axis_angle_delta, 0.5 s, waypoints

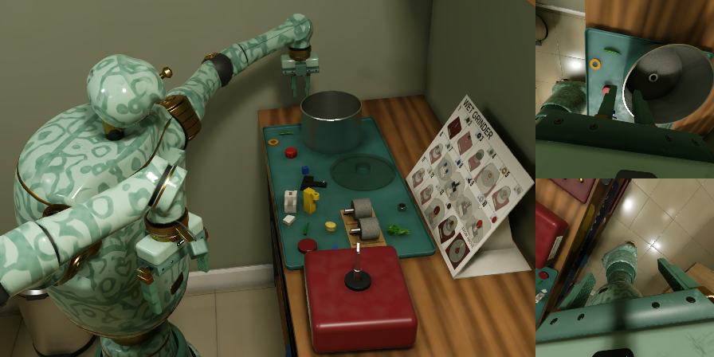R 312 -229 328, 1 0 -100, -29 -96 0, 110. L 205 784 177, 0 -1 -100, 93 38 0, 28. Base. Camera 767 -914 1091, -31 76 -57, 94 34 -6

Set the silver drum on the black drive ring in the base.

right position: 0.0 0.0 0.0
left position: 0.3 -1.2 -6.8; rotation: -0.04 -0.03 1.00 7.0
base: 0.0 0.0 0.0
